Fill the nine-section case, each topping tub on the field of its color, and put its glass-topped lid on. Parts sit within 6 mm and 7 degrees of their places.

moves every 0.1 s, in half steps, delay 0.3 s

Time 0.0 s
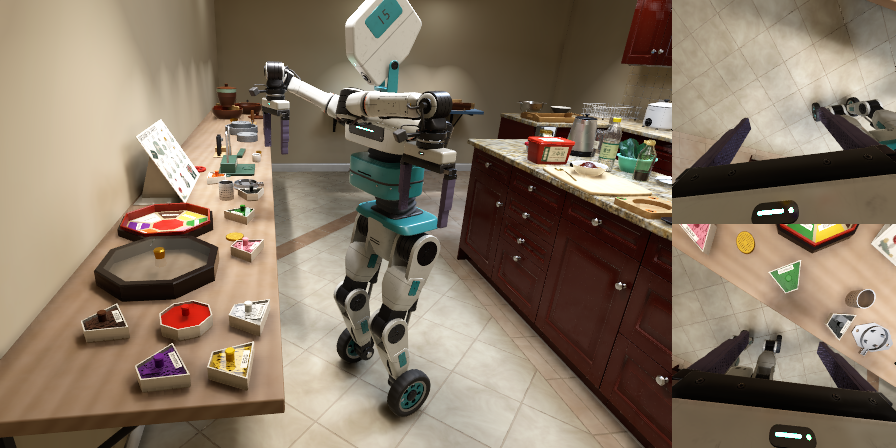C522 R447588638500600500446500584128e444532712 L555596500500600500445500584128e512538560

hold
B504500504
B513500514
B525501527
R497502495 B537501540
L499502496 B547502552
L501502498 B554503560
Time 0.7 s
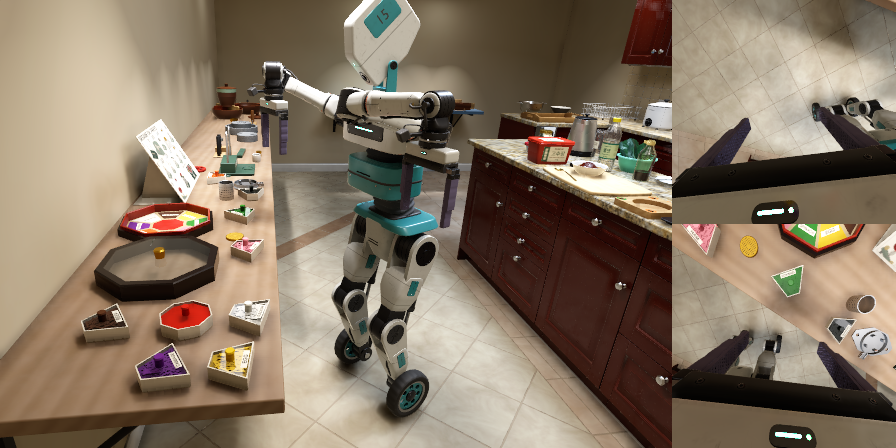C522 R445588633500600500443500582128e441532709 L557596498500600500443500582128e512538558

R499500496 L502502499 B559504565
B562504568
B562504569
B559504566
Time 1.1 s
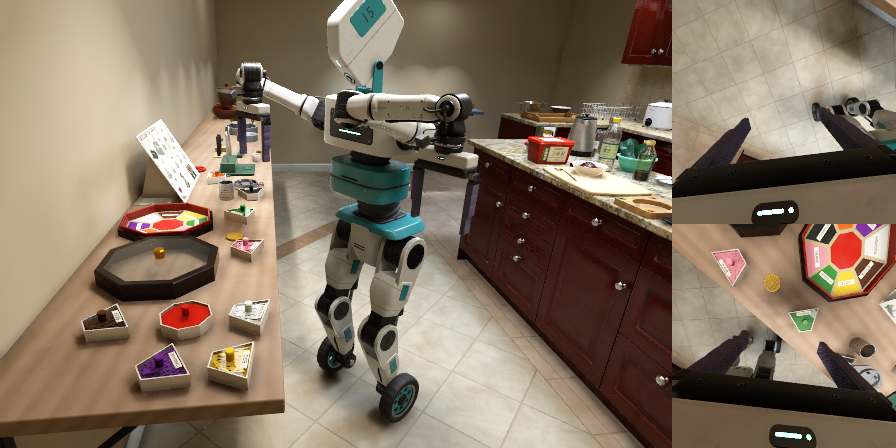C522 R432588601500600500430500572128e418532679 L565596487500600500430500571128e511537540

B554503559
B546502551
B536502541
R501498504 L499498502 B525501529
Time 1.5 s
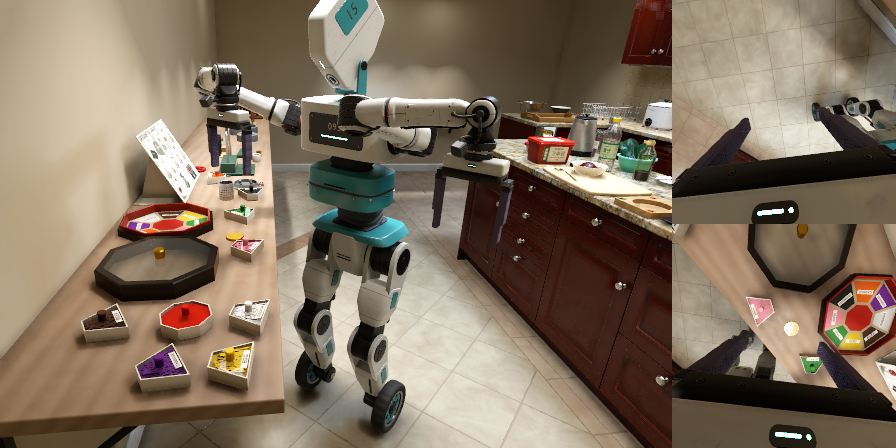C522 R423588559500600500417500556128e393532631 L577596475500600500417500555128e513537516

B513500515
R498500506 L498498501 B503500501
R498500506 B499500488
B499500476
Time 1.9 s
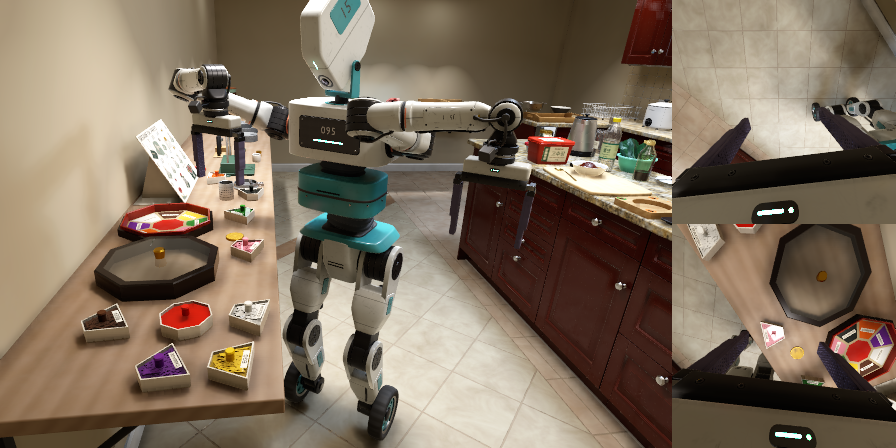C522 R423588535500600501411500546128e384532600 L585597469499600500411499546128e517537501

R498500499 B500500465
L498500499 B501500455
L498500501 B501500446
R499500502 B501500438
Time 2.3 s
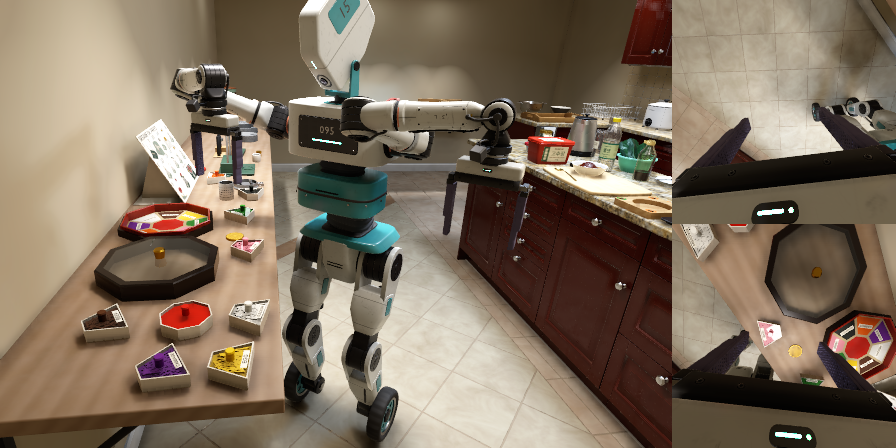C522 R420588541500600500414500550128e383532603 L579596466499600500413499550128e514538500

L498500499 B500500432
B500500427
B500500425
B500500424
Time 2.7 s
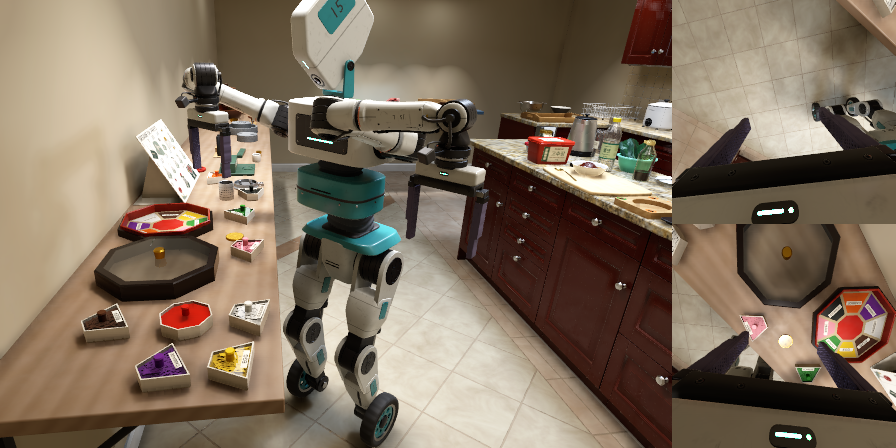C522 R410588558500600500424500565128e385532624 L554596456500600500423500564128e497538501

B500500426
B500500430
B500500435
B500500442
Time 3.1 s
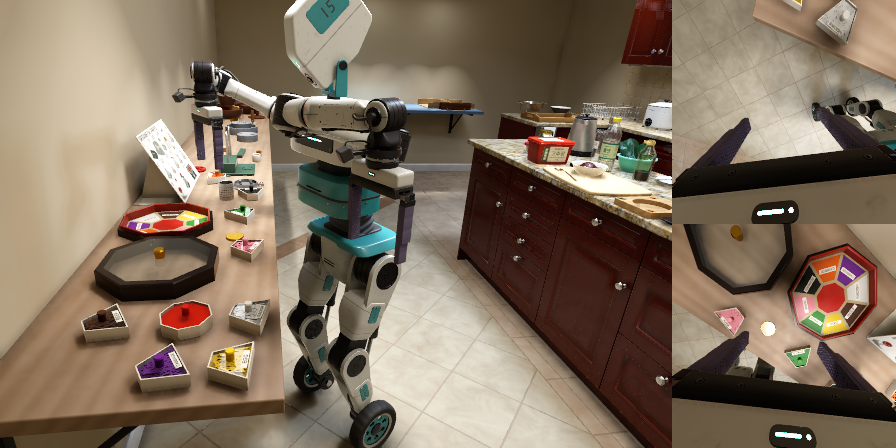C522 R403588582500600500441500581128e394532653 L519596451500600500441500580128e475538507

B500500451
B500500461
L502500499 B500500471
B500500483
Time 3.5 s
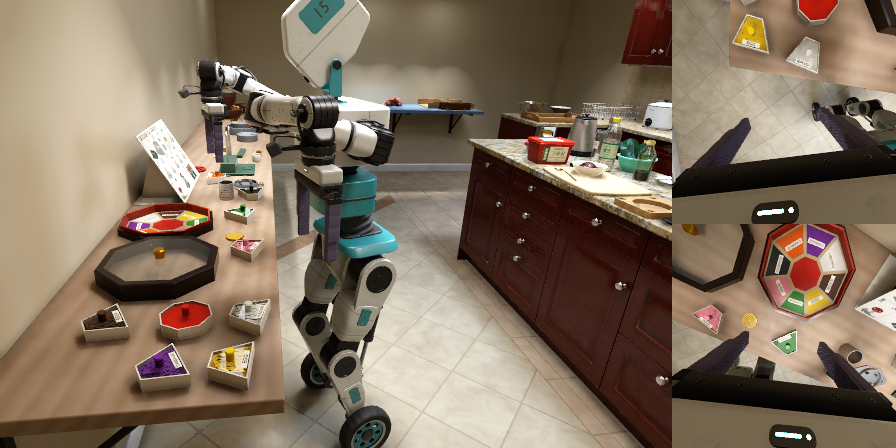C522 R402588606500600500459500591128e410532680 L488596453500600500459500591128e454538519

R501500498 L502500499
L502500499
hold
hold
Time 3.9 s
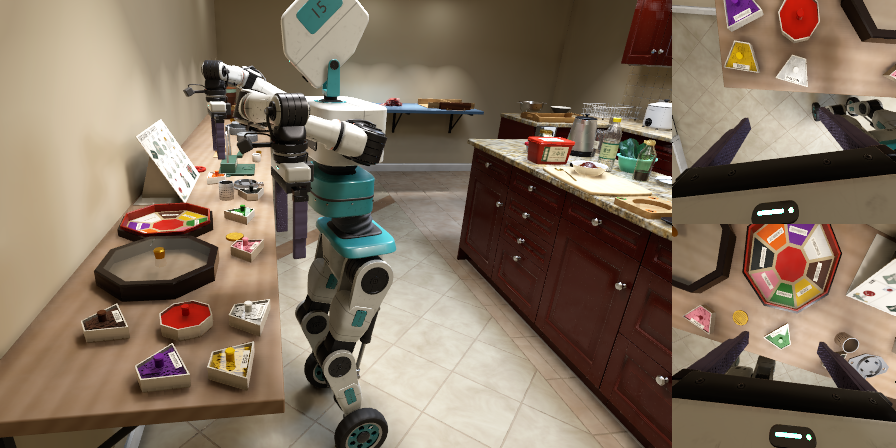C522 R403588612500600500465500594128e415532685 L479596454500600500464500593128e450538522

R500500500
hold
hold
hold
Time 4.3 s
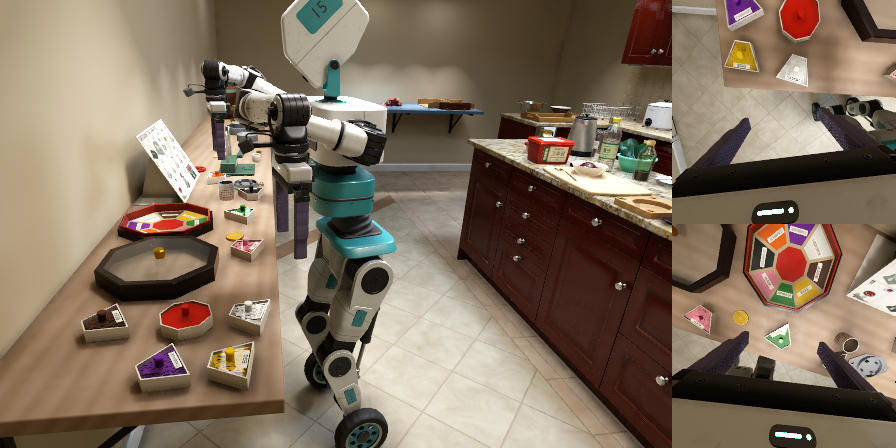C522 R403588612500600500464500593128e415532685 L480596454500600500464500593128e450538522

R503510511500500500460
R505522526500500500460
R510540553500500500460
R515554577
R520564595500500500460
R522566604500500500460
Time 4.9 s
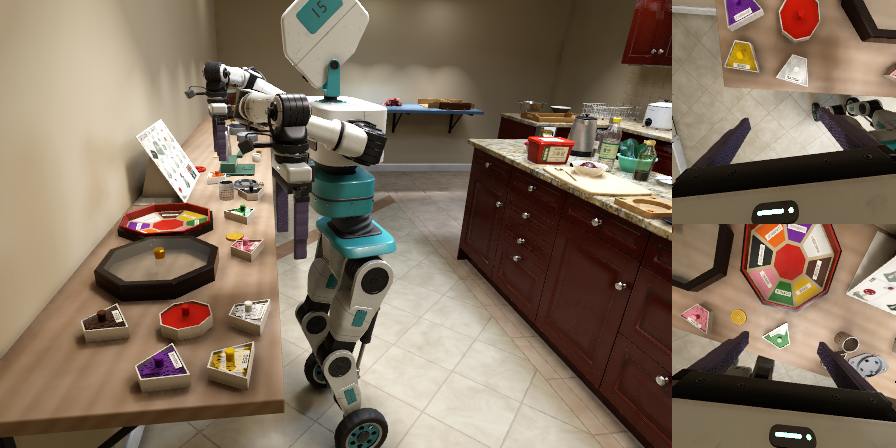C522 R403591614500600500464500593128e416534688 L480596454500600500464500593128e450538522

R521566608501500498460
R521566608502500499478
R523568609
R523566607
